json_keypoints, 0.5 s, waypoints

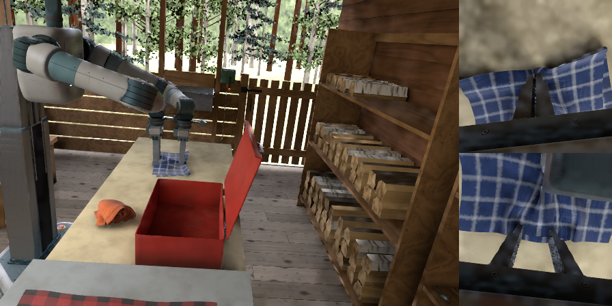R 485 -32 814, 2 1 -100, 5 -100 -1, 49. L 600 -36 814, -2 -1 -100, 5 -100 0, 3. Base. Camera 721 -1489 1386, 6 94 -33, 100 -3 9
{"right": {"points": [482.6, -32.9, 934.0, 483.8, 2.1, 814.2, 486.9, -66.4, 813.8]}, "left": {"points": [602.7, -34.9, 933.6, 600.9, -47.1, 813.7, 599.7, -23.9, 813.6]}, "base": [0.0, 0.0, 0.000]}

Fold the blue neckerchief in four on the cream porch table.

{"right": {"points": [484.2, -33.5, 935.6, 485.2, 2.3, 815.8, 488.5, -67.8, 815.4]}, "left": {"points": [603.1, -34.5, 930.5, 600.7, -47.3, 810.6, 599.4, -22.3, 810.5]}}
